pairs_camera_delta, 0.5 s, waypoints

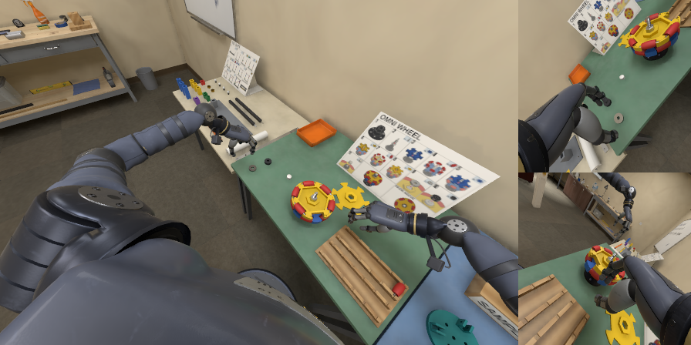R 335 174 586, -27 44 86, -79 -61 7, 30, tips 15 24 124, 23 69 125, 7 69 125, -10 40 61, -22 40 56. L -69 -85 730, 1 59 81, -97 21 -14, 61, tips 15 -9 125, 24 -85 126, 6 -85 126, -10 -40 66, -21 -39 59. Base. Camera 1521, 0 -58 -81

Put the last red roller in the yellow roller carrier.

R: position x=+112 y=+150 z=-57 rotation rx=-9.2 ry=+20.4 rz=+8.4 grip=+1 thumb thumb_x=+0 thumb_y=+0 thumb_z=+0 index index_x=+0 index_y=+0 index_z=+0 middle middle_x=+0 middle_y=+0 middle_z=+0 ring ring_x=+0 ring_y=+0 ring_z=+4 little little_x=+1 little_y=-1 little_z=+4 | L: position x=+0 y=+0 z=+1 grip=+1 thumb thumb_x=+0 thumb_y=+0 thumb_z=+0 index index_x=+0 index_y=+0 index_z=+0 middle middle_x=+0 middle_y=+0 middle_z=+0 ring ring_x=+0 ring_y=+0 ring_z=+0 little little_x=+0 little_y=-1 little_z=-1 | base forward=+0 left=+0 turn_left=+0.0
